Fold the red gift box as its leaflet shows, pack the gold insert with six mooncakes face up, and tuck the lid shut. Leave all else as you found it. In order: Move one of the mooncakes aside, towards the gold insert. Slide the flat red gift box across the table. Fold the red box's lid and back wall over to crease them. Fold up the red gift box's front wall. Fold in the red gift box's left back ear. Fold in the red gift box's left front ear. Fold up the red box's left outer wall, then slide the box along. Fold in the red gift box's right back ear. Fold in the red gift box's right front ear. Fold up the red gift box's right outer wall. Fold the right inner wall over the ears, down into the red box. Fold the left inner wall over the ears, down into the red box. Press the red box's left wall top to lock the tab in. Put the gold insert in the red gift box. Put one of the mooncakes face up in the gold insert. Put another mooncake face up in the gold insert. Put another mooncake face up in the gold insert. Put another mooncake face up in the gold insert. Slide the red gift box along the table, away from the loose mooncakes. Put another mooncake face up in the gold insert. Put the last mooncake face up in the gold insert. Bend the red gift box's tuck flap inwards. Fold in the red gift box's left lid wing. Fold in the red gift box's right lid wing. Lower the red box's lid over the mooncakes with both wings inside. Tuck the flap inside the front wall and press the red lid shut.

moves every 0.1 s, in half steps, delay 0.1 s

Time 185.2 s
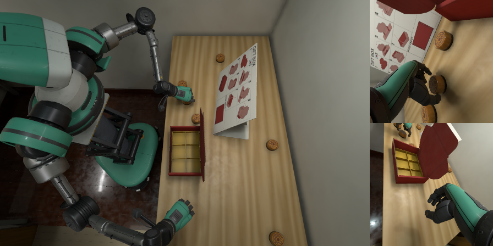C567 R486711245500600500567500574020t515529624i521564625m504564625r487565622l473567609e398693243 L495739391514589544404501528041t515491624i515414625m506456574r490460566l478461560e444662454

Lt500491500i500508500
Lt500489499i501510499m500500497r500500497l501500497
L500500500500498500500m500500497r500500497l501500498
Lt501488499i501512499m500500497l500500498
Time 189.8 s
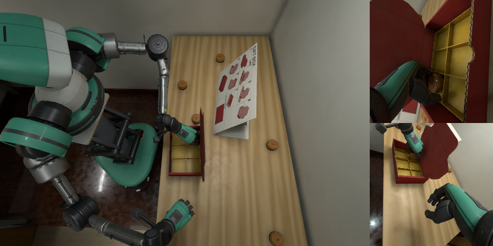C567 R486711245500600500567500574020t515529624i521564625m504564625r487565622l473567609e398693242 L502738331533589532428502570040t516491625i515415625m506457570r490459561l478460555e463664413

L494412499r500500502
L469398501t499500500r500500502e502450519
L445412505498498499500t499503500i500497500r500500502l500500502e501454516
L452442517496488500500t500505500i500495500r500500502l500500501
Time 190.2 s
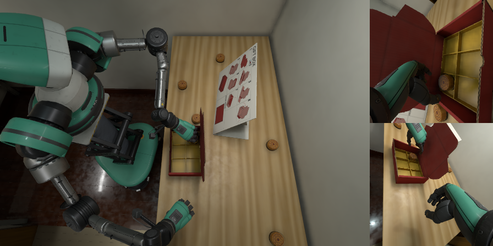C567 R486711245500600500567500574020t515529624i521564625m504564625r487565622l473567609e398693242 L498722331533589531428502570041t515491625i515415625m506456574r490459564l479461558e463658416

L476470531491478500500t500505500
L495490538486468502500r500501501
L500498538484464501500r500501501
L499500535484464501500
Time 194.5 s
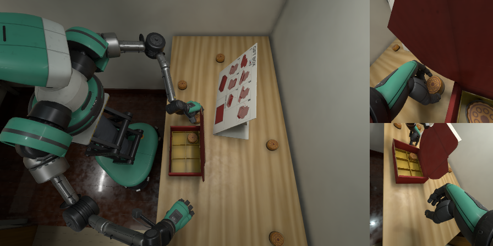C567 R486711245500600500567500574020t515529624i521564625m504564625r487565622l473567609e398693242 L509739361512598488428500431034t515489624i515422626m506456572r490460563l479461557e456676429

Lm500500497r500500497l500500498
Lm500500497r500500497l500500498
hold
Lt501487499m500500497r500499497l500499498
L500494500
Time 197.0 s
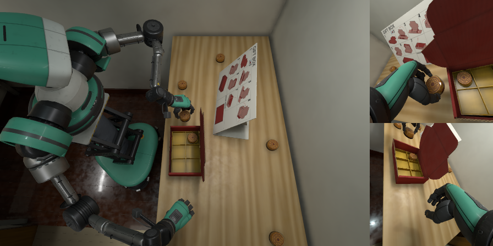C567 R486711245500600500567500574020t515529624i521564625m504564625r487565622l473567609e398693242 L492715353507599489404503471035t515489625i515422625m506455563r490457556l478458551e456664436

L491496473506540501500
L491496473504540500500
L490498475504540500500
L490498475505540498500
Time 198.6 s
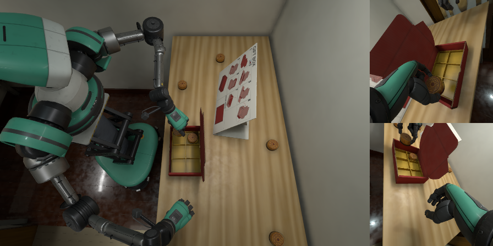C567 R486711245500600500567500574020t515529624i521564625m504564625r487565622l473567609e398693242 L484716332503600503432500573035t515489625i515422625m506455563r490457556l478458551e458660435

L496504494
hold
hold
hold
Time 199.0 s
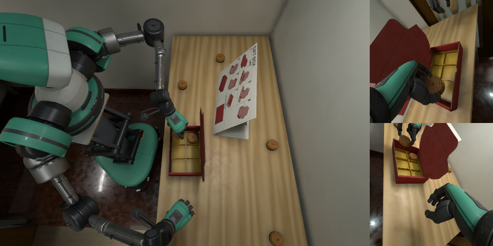C567 R486711245500600500567500574020t515529624i521564625m504564625r487565622l473567609e398693242 L484717330503600503436500577035t516489625i515422625m506455563r490457556l478458551e458660433

L500534500499500502500e500506500
L500568500
L499588502
L500580500497498501500
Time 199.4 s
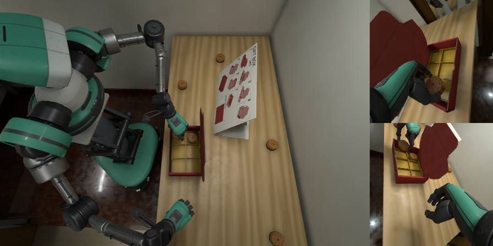C567 R486711245500600500567500574020t515529624i521564625m504564625r487565622l473567609e398693242 L484725330502600503436499577035t516489625i515422625m506455563r490457556l478458551e458662433

L498562499
L497542501t500490499i500509499
L500518500t500497500i500503500
Lt500501500i500499500
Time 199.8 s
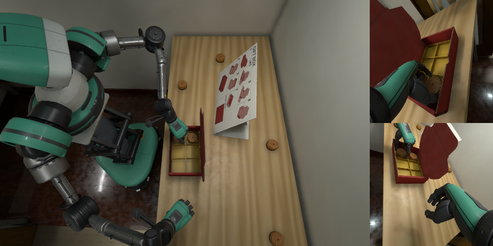C567 R486711245500600500567500574020t515529624i521564625m504564625r487565622l473567609e398693242 L483737330502600502436500577035t516489625i515422625m506455563r490457556l478458551e457669432

Lt500501500i501499500
Lt500502500i500498500
Lt500502500i500498500
Lt500503500i500497500
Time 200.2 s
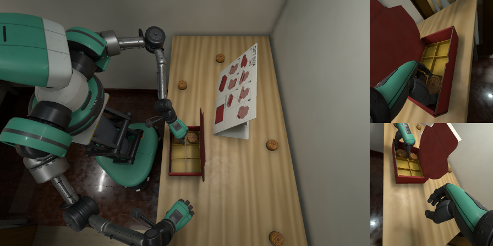C567 R486711245500600500567500574020t515529624i521564625m504564625r487565622l473567609e398693242 L484737330502600502436500577039t516491625i515419625m506455563r490457556l478458551e457670432

Lt500501500i500496500m500501504r500501502l500501501
Lt500499500m500502507r500502506l500500503
Lm500502507r500501504l500501503
L499492502t499499500m500500506r500503504l501502506
L500460500m500499505r500502504
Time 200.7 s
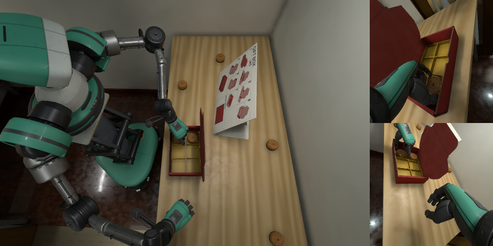C567 R486711245500600500567500574020t515529624i521564625m504564625r487565622l473567609e398693242 L484737330502600502436500577040t516492625i515415625m506457569r490458560l478459554e457670432

L500424500e506460507
L498402499l500500502e506450507
L499404506t500503500i500497500r500500502e502450514
L499432539504500497500t500505500i500494500
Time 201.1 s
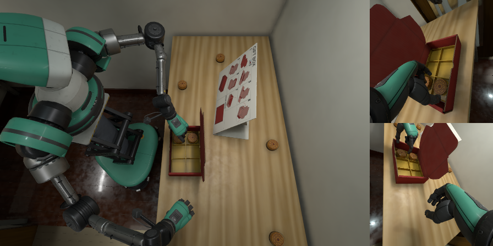C567 R486711245500600500567500574020t515529624i521564625m504564625r487565622l473567609e398693242 L484725330502600502436500577040t515491625i515415625m506456574r490460564l479461559e458663433

L501464578508500493500i500495500r500499501
L499488606510498489500
L500498613510498489500
L499506615510498489500
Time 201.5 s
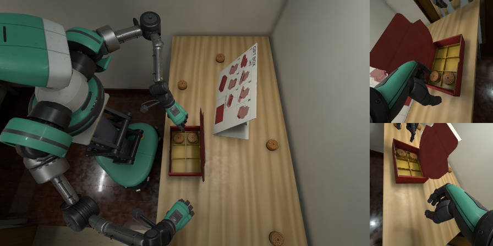C567 R486711245500600500567500574020t515529624i521564625m504564625r487565622l473567609e398693242 L484715343507600505435501576048t515496625i515410625m506456574r490460565l478461559e453658444

L500506613510496487500
L498506612512496488500
L498504612512498488500
L500504613511498490500
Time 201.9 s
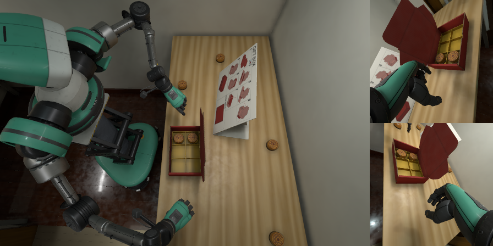C567 R486711245500600500567500574020t515529624i521564625m504564625r487565622l473567609e398693242 L484716366515598512434501575048t515496625i515410625m506456574r490460565l478461559e438657460

L500506613510496489500
L500506613510496487500
L500506611510498487500
L500504611510498487500
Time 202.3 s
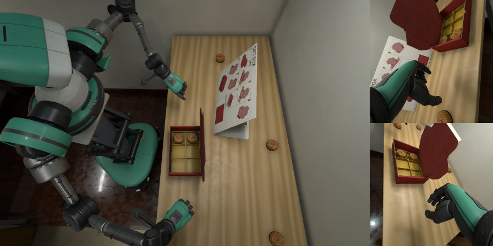C567 R486711245500600500567500574020t515529624i521564625m504564625r487565622l473567609e398693242 L484717389523595519432501574048t515496625i515410625m506456574r490460565l478461559e419655472

L500508611510498487500e402488524
L500524602510496489500e414494517
L501538587509496491500
L500530551
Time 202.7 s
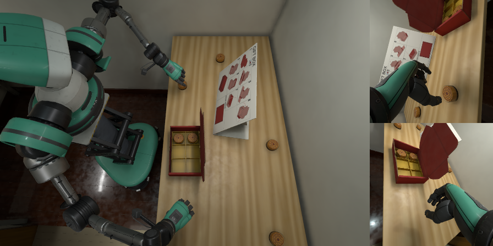C567 R486711245500600500567500574020t515529624i521564625m504564625r487565622l473567609e398693242 L485719411531591526431502573048t515496625i515410625m506456574r490460565l478461559e399653477

L499514521
hold
hold
hold
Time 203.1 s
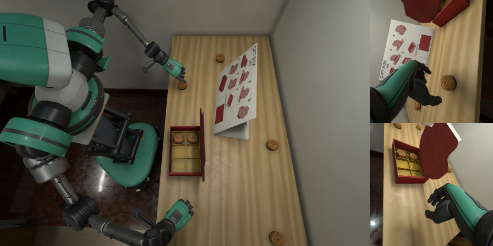C567 R486711245500600500567500574020t515529624i521564625m504564625r487565622l473567609e398693242 L485723418532590529431502572048t515496625i515410625m506456574r490460566l478461559e395653478

L512536499501500498500
L521574497503502499500t500498500i500503500
L519588498t500496500i500505500
L509568500i500505500
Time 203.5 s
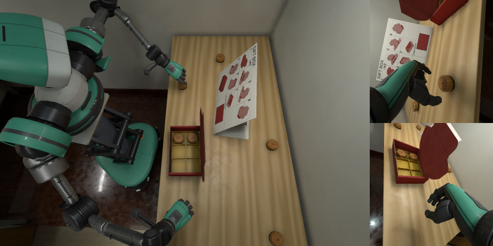C567 R486710245500600500567500574020t515529624i521564625m504564625r487565622l473567609e398693242 L486730418533590529431502572047t515496625i515410625m506456574r490460565l478461559e400654477

L500538500t500496500
Li500503500
Lt500493500i500508500m500500498r500500498l500500498
Lt500498500i500503500m500500501r500500501l501500500
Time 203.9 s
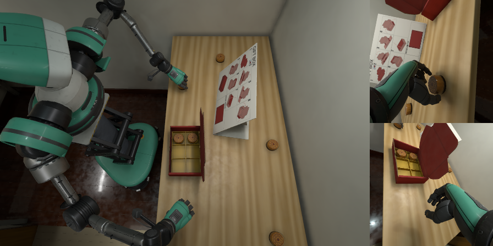C567 R486711245500600500567500574020t515529624i521564625m504564625r487565622l473567609e398693242 L488739417533590529431501573040t515491625i515416625m506456574r490460566l478461559e405655476

L500500500t500497500i500505500m500500501
Lm500500501r500500501l500500501
Lt501494499i501508499m500500498r499500498l500500499
Lt501489499i501511499m500500497r500500497l500500497
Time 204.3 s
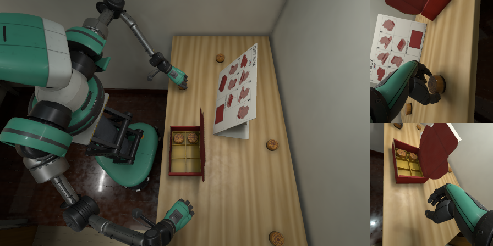C567 R486711245500600500567500574020t515529624i521564625m504564625r487565622l473567609e398693242 L488739417533590529431501573036t515489625i515420625m506456574r490460566l479461559e405655476

Lm500500497r500500497
Lt500487499i501512499m500500497r500500497l501500497
Lm500500497r500500497
Lm500500497r500500497l501499498
Lt501487499m500500497r500500497l500500498
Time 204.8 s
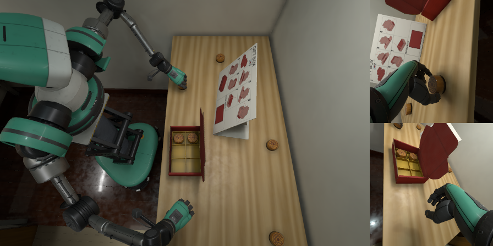C567 R486711245500600500567500574020t515529624i521564625m504564625r487565622l473567609e398693242 L488739417533590529431501573035t515489624i515422625m506456569r490460561l479461555e405655476

hold
Lm500500497r500499497l500500498
L500492500
L501452498m500500497
L501412489m500499498r499499499l500499499
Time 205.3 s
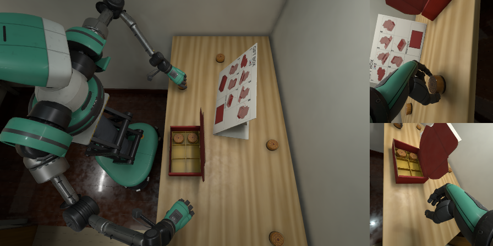C567 R486711245500600500567500574020t515529624i521564625m504564625r487565622l473567609e398693242 L488738417533590529431501573035t515489624i515421625m506456565r491459557l479460552e405655476

L502400459
L502420426
L507450397m500500499r500498499l500499499
L508476386
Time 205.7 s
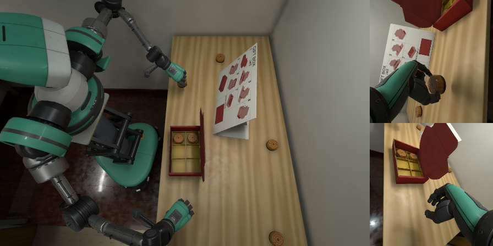C567 R486710245500600500567500574020t515529624i521564625m504564625r487565622l473567609e398693242 L488721408533590529431501573035t515489624i515421625m506455563r490458557l478459551e404654477

L507490379
L507492379e624510439
L505492378e621506427
L507490379e614504415
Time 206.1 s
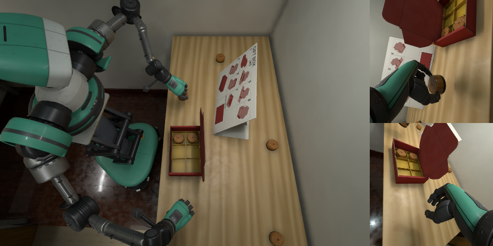C567 R486711245500600500567500574020t515529624i521564625m504564625r487565622l473567609e398693242 L490719384533590529431501572035t515489624i515421625m506455562r490457556l478458551e427657468

L505494378e603512405
L507494379e593510398
L504494380e582508393
L507490379e570506385
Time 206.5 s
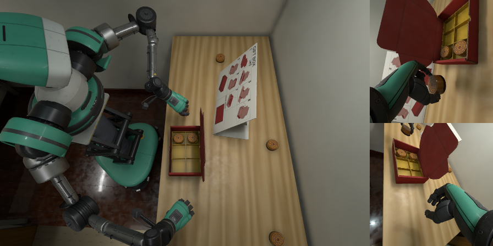C567 R486711245500600500567500574020t515529624i521564625m504564625r487565622l473567609e398693243 L491718360532590530431501572035t515489624i515421625m506455562r490457556l478458551e448658450

L505492378e558508383
L505492378e545506382
L504492380e534510381
L506494381e525506383
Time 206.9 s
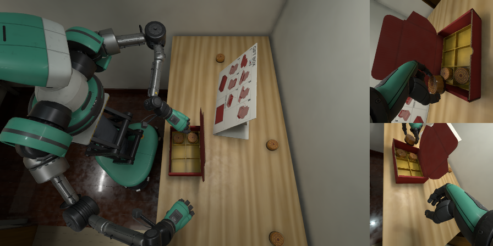C567 R486711245500600500567500574020t515529624i521564625m504564625r487565622l473567609e398693242 L492716336532590530431501572035t515489624i515421625m506455562r490457556l478458551e460660427

L506504385
L507512397
L502512435
hold
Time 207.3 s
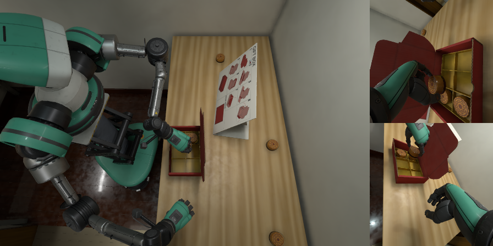C567 R486711245500600500567500574020t515529624i521564625m504564625r487565622l473567609e398693242 L493718314532590530431501572035t515488624i515421625m506455562r490457556l478458551e464662405

hold
hold
hold
hold
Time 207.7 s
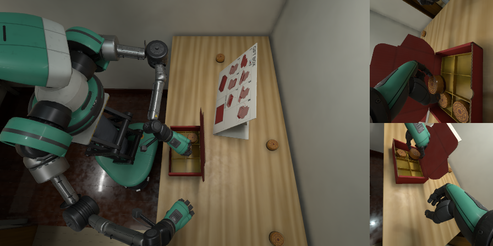C567 R486710245500600500567500574020t515529624i521564625m504564625r487565622l473567609e398693242 L493718313533590529431502572035t515488624i515421625m506455562r490457556l478458551e464662401

L527526499
L550554502
L549582503e494532490
L528586502e493534488
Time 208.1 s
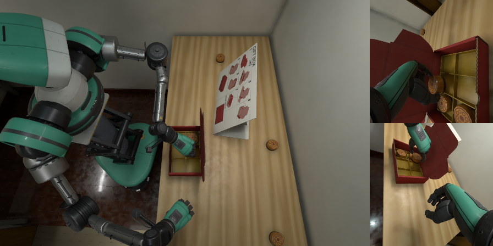C567 R486711245500600500567500574020t515529624i521564625m504564625r487565622l473567609e398693242 L499725313533590529431501572035t515488624i515421625m506455562r490457556l478458551e463665401

L509572500499500497500e493530488
L500550500t501490499i501509499
L498522499t500497500i500503500
L499508502500500500500t500501500i500499500
